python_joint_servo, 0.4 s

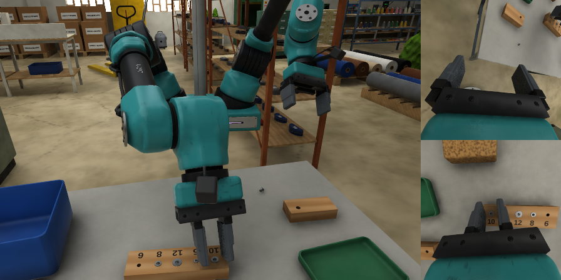R joints -10 74 35 154 -42 7, 913 3 46, 54 9 -84, 19 -98 1, 24. L joints -2 18 123 67 -14 121, 547 257 136, 69 -5 -73, 22 -94 27, 94. Camera 1216 -15 369, -90 4 -43, 5 100 -1
right.servo_j([-0.168, 1.294, 0.616, 2.696, -0.737, 0.129])
right.gripper.move(0.024)
left.servo_j([-0.033, 0.319, 2.149, 1.172, -0.243, 2.111])
left.gripper.move(0.094)

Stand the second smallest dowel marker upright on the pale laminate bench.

right.servo_j([-0.218, 1.233, 0.724, 2.722, -0.830, -0.279])
right.gripper.move(0.025)
